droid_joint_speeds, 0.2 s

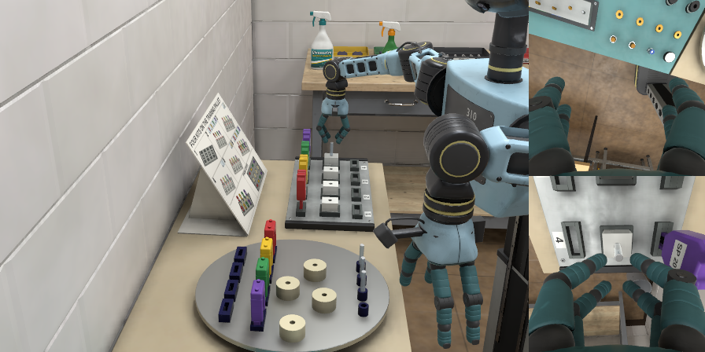R joints 100 109 -116 55 99 -73 -39, 169 -759 104, 3 -1 -100, 96 -27 3, 25, tips 19 -18 131, 19 22 131, -19 15 131, -19 -15 130. L joints 25 109 -12 110 -69 96 -75, 358 441 338, 0 0 -100, 0 -100 0, 112, tips 19 66 131, 19 -66 131, -19 -66 131, -19 66 131. Torso joints 797. Base. Camera 688 1088 843, -14 -90 -42, -99 16 -2

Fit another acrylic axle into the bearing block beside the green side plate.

[-0.03, 0.24, 0.69, 0.47, -0.45, -0.52, 0.28, 0.74, 0.000, 0.000, 0.000, 0.000, -0.026, 0.000, 0.000, 0.000, 0.000, 0.000, 0.000, 0.000, 0.01, 0.00, -0.02, 0.01, -0.01, -0.02, 0.00, 0.00, 0.000, 0.000, 0.000, 0.000, 0.000, 0.000, 0.000, 0.000, 0.000, 0.000, 0.000, 0.000, 0.007, 0.000, 0.000, 0.00]
